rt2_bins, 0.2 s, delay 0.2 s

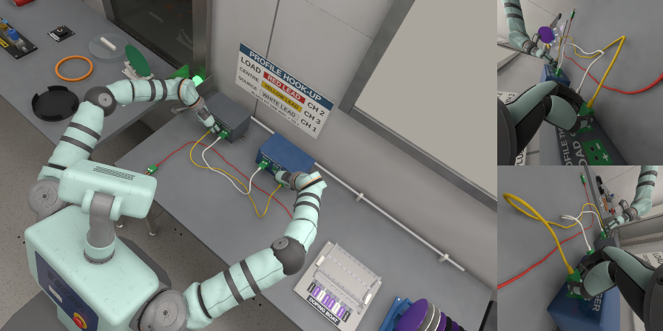R 711 -187 836, 36 2 -93, -8 100 -1, 18, tips 14 25 104, 16 56 105, 2 55 105. L 714 165 836, 35 -2 -94, 9 100 1, 18, tips 15 -26 104, 18 -57 105, 4 -56 105. Base. Camera 93 -355 1900, 47 24 -85, 62 -77 12

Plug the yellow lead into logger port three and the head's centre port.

0 131 127 128 129 128 131 245 128 128 128 128 128 128 128 128 128 131 128 127 128 126 123 245 128 128 128 128 128 128 128 128 128 128 128 128
